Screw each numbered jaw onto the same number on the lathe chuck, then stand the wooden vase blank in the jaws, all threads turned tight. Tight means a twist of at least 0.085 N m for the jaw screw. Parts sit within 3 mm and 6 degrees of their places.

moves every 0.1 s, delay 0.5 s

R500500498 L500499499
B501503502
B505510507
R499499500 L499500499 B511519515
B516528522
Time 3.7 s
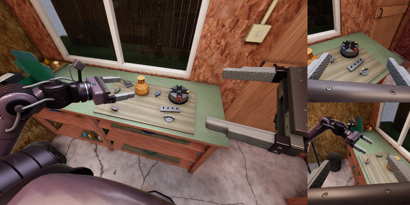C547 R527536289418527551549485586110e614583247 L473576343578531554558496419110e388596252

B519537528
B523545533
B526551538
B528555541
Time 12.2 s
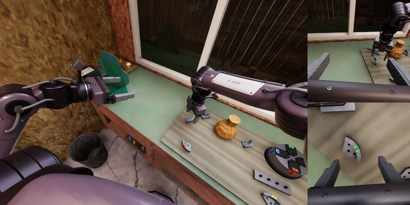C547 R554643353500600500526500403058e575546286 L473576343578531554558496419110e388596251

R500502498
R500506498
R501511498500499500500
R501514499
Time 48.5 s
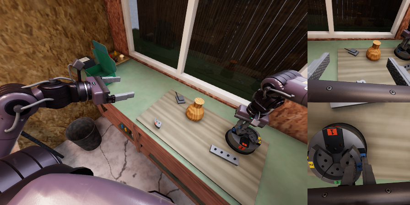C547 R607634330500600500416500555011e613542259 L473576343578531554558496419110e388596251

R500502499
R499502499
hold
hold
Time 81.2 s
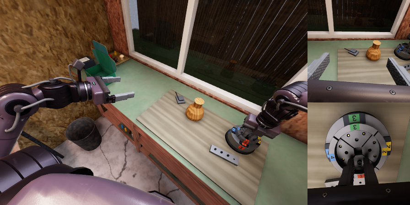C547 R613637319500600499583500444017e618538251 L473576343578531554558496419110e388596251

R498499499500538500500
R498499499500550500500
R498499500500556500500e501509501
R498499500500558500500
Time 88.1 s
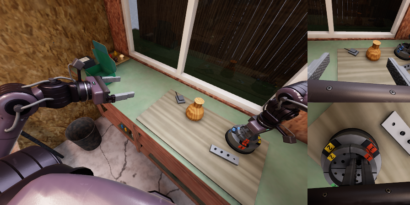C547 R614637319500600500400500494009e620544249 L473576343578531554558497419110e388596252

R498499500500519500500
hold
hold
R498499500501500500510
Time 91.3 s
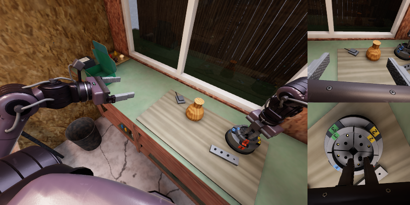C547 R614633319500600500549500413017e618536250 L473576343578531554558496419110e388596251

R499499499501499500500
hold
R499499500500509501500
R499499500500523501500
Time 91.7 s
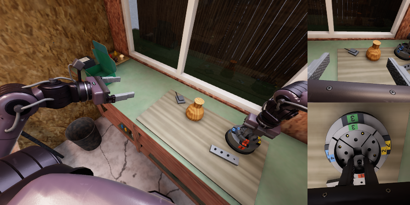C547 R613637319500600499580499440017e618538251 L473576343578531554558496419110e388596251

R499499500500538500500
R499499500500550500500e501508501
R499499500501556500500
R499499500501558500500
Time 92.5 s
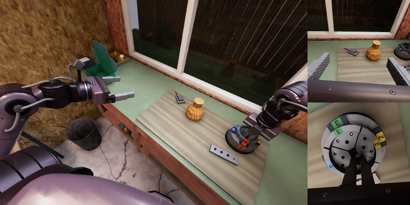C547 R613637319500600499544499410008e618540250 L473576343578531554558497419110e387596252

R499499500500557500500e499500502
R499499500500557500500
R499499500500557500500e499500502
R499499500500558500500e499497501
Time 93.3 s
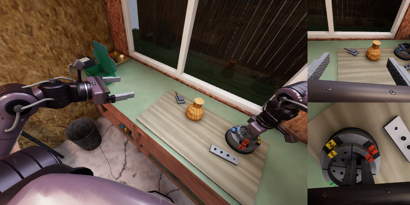C547 R614637319500600500404500472008e620545249 L473576343578531554558496419110e388596252

R499499500501527500500
R498499500501511500500
hold
hold
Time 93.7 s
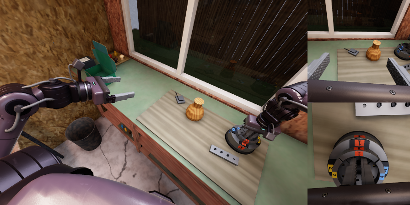C547 R614637319499600500417500556008e620544249 L473576343578531554558496419110e388596252

R499499499500500500500
hold
hold
hold
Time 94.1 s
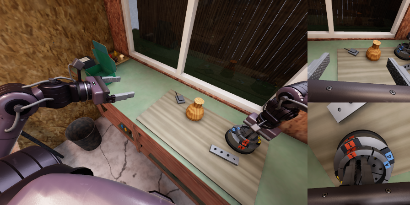C547 R614637319500600500448500585008e620546249 L473576343578531554558496419110e387596252

R500499499500500500500
hold
hold
hold
R499499499500500500510
R499499499500500500505
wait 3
R500496499500490500500
R499491499500478500503
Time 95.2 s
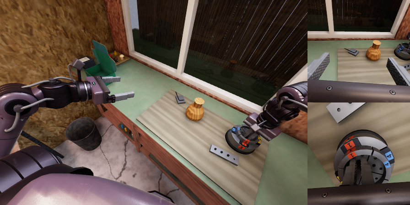C547 R614637319500600500449500586008e620546248 L473576343578531554558496419110e388596252

R499490499500465501500e497485502
R499491499500453501500e495480504
R500493499500446500500e495484504
R500496499500444500500
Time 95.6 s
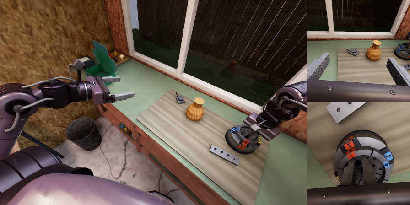C547 R614637319500600500447500585013e620546248 L473576343578531554558496419110e388596251

R500498499500445500500
R501499499501445500500
R501499499501444500500
R500499499500444500500
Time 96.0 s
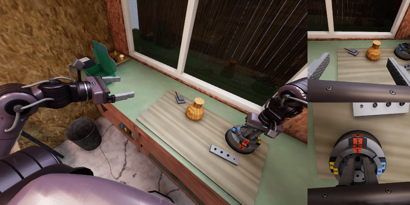C547 R613633319500600500408500540016e619541249 L473576343578531554558496419110e388596252

R500499500500445500500
R500500500500445500500e498501504
R500500499500445500500
R501500499500445500500e499502503
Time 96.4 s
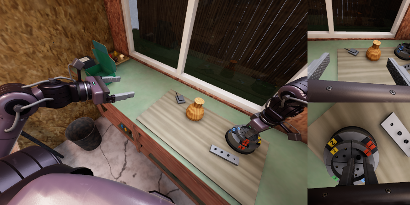C547 R614632319500600500414500448016e618536249 L473576343578531554558496419110e388596252

R500500499501445500500e500504502
R500501499501446500500
R500505498500452500500e499503503
R499509498500460500500e501509503
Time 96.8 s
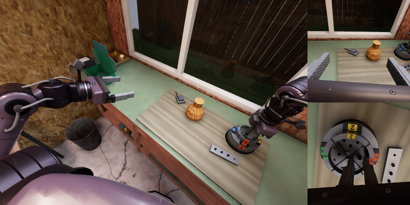C547 R614633319500600499482499402016e617534250 L473576343578531554558496419110e388596252

R499510498500469500500
R500506498500477500484
R499502498500486500500e500503501
R499500498501494500500
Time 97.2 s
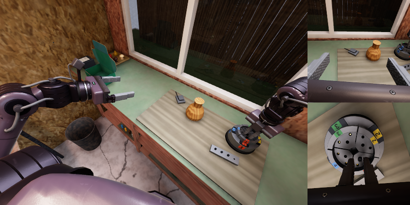C547 R614633319500600500557500418016e617535251 L473576343578531554558496419110e388596252

hold
hold
hold
R499499500500501500500
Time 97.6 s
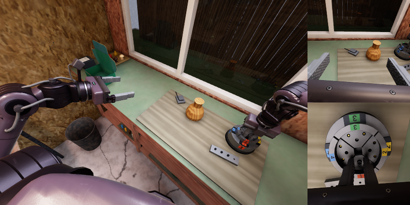C547 R613637319500600499583500444016e618537251 L473576343578531554558496419110e388596251

R499499500500511500500
R499499500500525500500
R499499500500539500500
R499499500500551500500
R499499500500557500500
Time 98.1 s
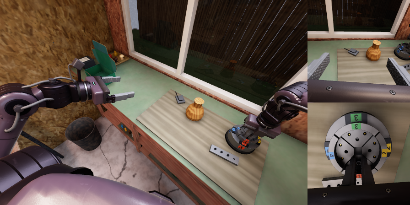C547 R614637319500600500584500445008e618538250 L473576343578531554558496419110e387596252

R499499500500558500500e501507500
R499499500500558500500
R499499500500558500500e500503501
R499499500500558500500
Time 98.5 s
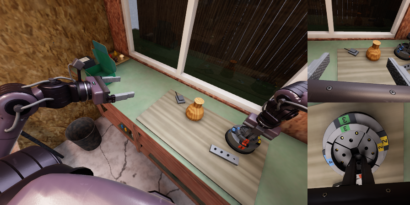C547 R614637319500600500560499420008e618540250 L473576343578531554558496419110e387596252

R499499500500558500500e499500502
R499499500501557500500e499497501
R498499500501557500500e499498501
R499499500500557500500
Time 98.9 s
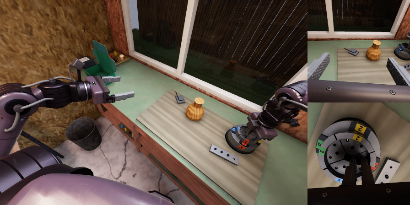C547 R614637319500600499468499405008e620544249 L473576343578531554558496419110e388596252

R498499500500557500500e500503501
R499500500500558500500e499499502
R498500499500557500500
R498500499500550500500
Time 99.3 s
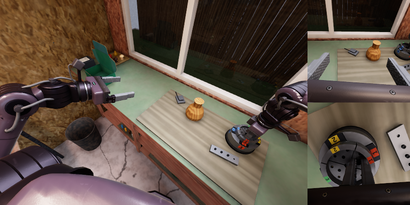C547 R614637319500600500411500454008e620544249 L473576343578531554558496419110e388596252

R498500499501541500500e501505499
R498500499501527501500
R498500500500512501500
hold
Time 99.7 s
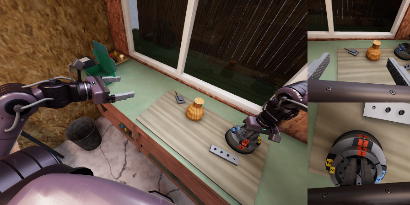C547 R614637319500600500408500539008e619544249 L473576343578531554558497419110e387596252

hold
R499499499500500500500
hold
hold
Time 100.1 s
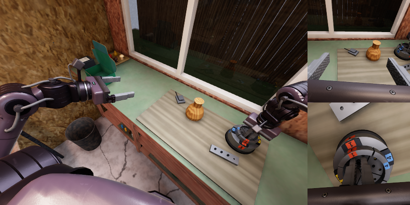C547 R614637319500600500445500584008e620546249 L473576343578531554558496419110e387596252

hold
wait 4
R499499499500500500510
R499499499500500500505
hold
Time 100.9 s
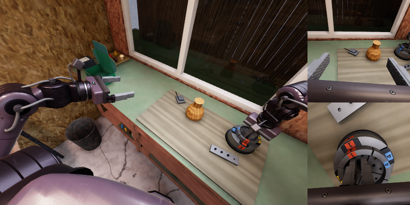C547 R614637319500600500447500585008e620546249 L473576343578531554558496419110e387596252

hold
hold
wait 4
R500493499
R499486499501499500500
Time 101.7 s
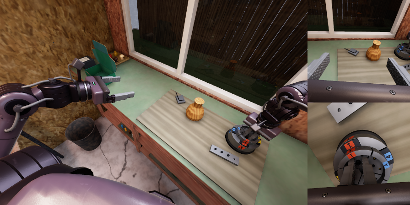C547 R613637319500600500447500585013e620546249 L473576343578531554558496419110e388596252

R496482498501490500500e499485498
R494481495500478500505e498481498
R492485493500468500500e498485499
R489491491500461500500
R488495491500457500500
R488498490499457500500
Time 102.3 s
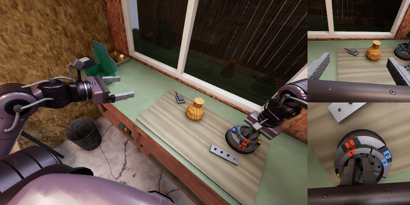C547 R613633319500600500445500584013e620542247 L473576343578531554558496419110e388596252

R487500489500457500500e499493498
R486501489500457501500e499493498
R486502489500457501500e499495499
R486504489500457500500e499496500
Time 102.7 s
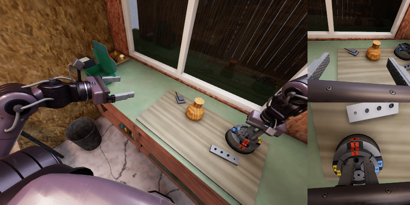C547 R610628316500600501415500553018e621538246 L473576343578531554558496419110e388596252

R487505490500457500500e499496500
R487506490500457500500e499497501
R487508490500457500500e499497501
R488509490500456500500e498497502
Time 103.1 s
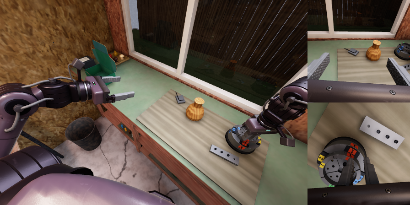C547 R604628312500600500401500489018e621535244 L473576343578531554558496419110e388596252

R489510491500456500500e498498503
R490511492500457500500e501506502
R492512493500459500500
R493514493500462501500e502510502
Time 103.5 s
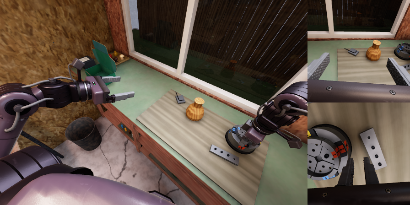C547 R598630308500600500428500430018e621534243 L473576343578531554558496419110e388596252

R494516495501469501500e501513504
R496518496501478500500e501512504
R498516497500488500500
R500512499
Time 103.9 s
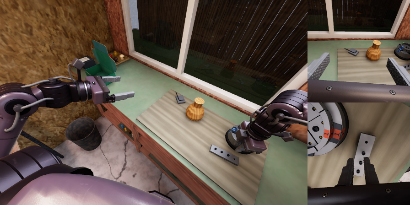C547 R593635305500600500487500401018e620533244 L473576343578531554558496419110e388596252

R500506499
hold
hold
hold
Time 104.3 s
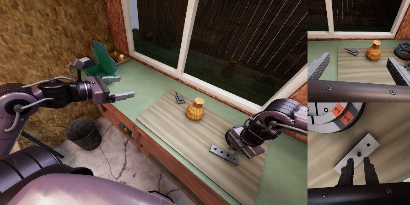C547 R590642303500600500534500406018e621538245 L473576343578531554558496419110e388596252

R501502499
R502506499
R501510499501500500500
R501512499
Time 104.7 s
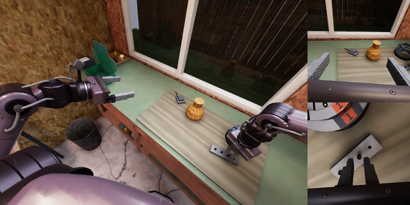C547 R590646302500600499537499407018e621540246 L473576343578531554558496419110e388596252

R501510498e501512501
R500506499e502511499
Re500506501
hold
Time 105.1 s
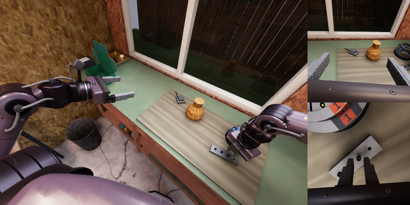C547 R591648303500600500537500407018e621541246 L473576343578531554558496419110e388596252

hold
R500500498500500500482
hold
hold
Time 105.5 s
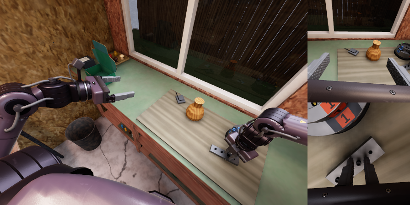C547 R591651302500600500537500407018e621544246 L473575343578531554558496419110e388596252

hold
R500499499
hold
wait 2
R500493499
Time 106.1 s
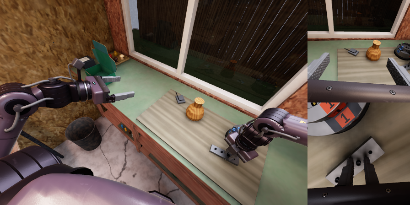C547 R591651302500600500537500407017e622545246 L473575343578531554558496419110e388596252

R501485499500499500500
R502476501500491500500
R504470503500480500500
R507470506500469500500
R511474508500461500500
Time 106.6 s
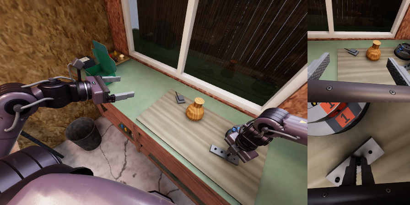C547 R591651302500600500537500407008e622545246 L473575343578531554558496419110e388596252

R514478511500458500500e495484503
R516481513500458500500e493483506
R518484515500458500500e493486507
R519486515501457500500
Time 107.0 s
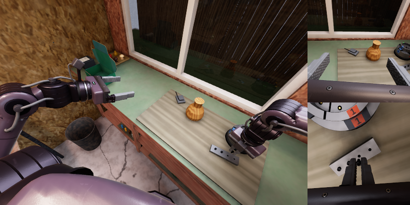C547 R593639304500600500562500421008e622538243 L473575343578531554558496419110e388596252

R520488516501457500500e495497508
R520491516500458500500e494498511
R520493516500457500500
R520494517501457500500e493501514
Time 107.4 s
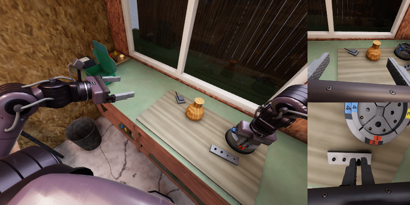C547 R599631309500600500594500466008e620533244 L473576343578531554558496419110e388596252

R520496516500458500500e492503515
R519498515500459500500e492505516
R516499513501464500500e492503515
R513502510501471500500e492502514
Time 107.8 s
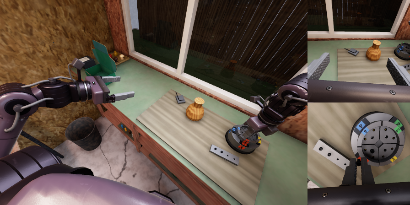C547 R607626317499600500595501530008e618530247 L473576343578531554558496419110e388596252

R511506508501481499500e493505513
R507510505500489499500e496511511
R504512502500495500500e499512507
R501510499e500509504
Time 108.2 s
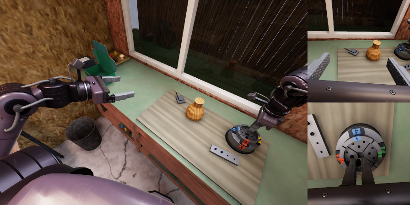C547 R617625325499600500555501584008e614531254 L473576343578531554558496419110e388596252

R500506498e500507503
hold
hold
hold
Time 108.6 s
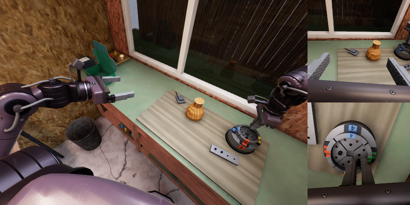C547 R620629328500600500537500593008e613534257 L473576343578531554558496419110e388596251

R500500499
R500503499
R499504498
R500504498
R500503499
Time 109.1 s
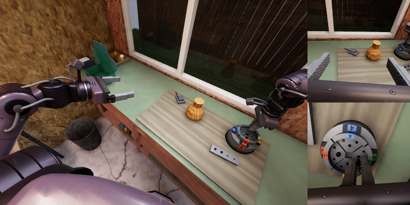C547 R620631328500600500537500593008e613536257 L473576343578531554558496419110e388596251

R500504499
R500504499
R500504499
R499504499
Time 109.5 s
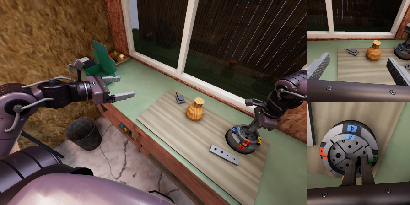C547 R620633327500600500537500593008e613536258 L473576343578531554558496419110e388596251

R499505498
R500504498
R500503499
R500502499
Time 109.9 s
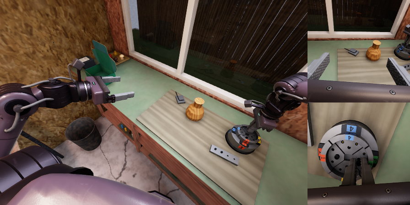C547 R620635328500600500537500593008e613537258 L473576343578531554558496419110e388596251

hold
hold
R501501499500514500500
R501501499500530500500
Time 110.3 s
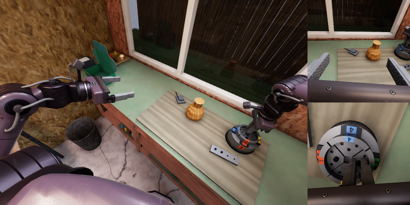C547 R620637328500600500537500593008e613538258 L473576343578531554558496419110e388596251

R501501499500544500500
R501501499500553500500
R501501499500557500500
R501501499500558500500
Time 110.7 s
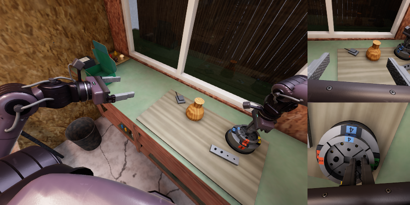C547 R620637328500600500540500592008e613539259 L473576343578531554558496419110e388596252

R500501499500558500500
R500501499500559500500e499504502
R500501499500558500500
R500501499500558500500e498501503
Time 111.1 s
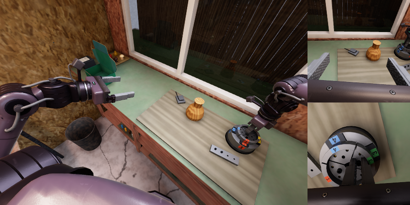C547 R620637328500600500589500545008e615542258 L473576343578531554558496419110e388596252

R500501499500559500500
R500501499500558500500e498501503
R500501499500558500500e497498504
R500501499500558500500e498501503
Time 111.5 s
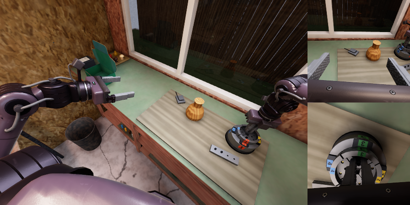C547 R620637328500600501592500460008e615546257 L473576343578531554558496419110e388596252

R500501499500558500500e498501503
R500501499500558500500
R500501499500558500500e497500504
R500501499500558500500
